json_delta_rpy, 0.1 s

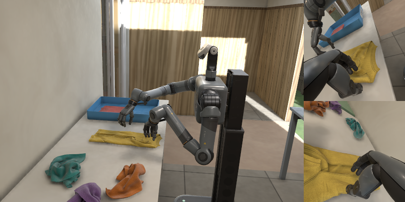R 583 -64 892, 2 1 -100, 64 77 2, 37, tips 17 20 124, 26 73 124, 6 74 124, -15 73 121. L 391 105 886, -1 0 -100, -45 90 1, 37, tips 16 -20 123, 26 -73 125, 6 -74 125, -15 -74 121. Base. Camera 280 1627 1605, 7 -95 -30, -100 -9 3

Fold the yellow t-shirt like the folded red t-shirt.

{"right": {"position": {"x": -15.8, "y": -2.7, "z": -0.4}, "rotation": {"roll": -0.3, "pitch": -0.2, "yaw": -3.8}, "grip": 0.42, "middle": {"middle_x": 0.0, "middle_y": 1.3, "middle_z": 0.0}, "ring": {"ring_x": -0.1, "ring_y": 1.9, "ring_z": 0.0}}, "left": {"position": {"x": 3.6, "y": -0.6, "z": -2.0}, "rotation": {"roll": 0.0, "pitch": 0.2, "yaw": 1.9}, "grip": 0.42, "ring": {"ring_x": -0.2, "ring_y": -1.8, "ring_z": 0.1}}}
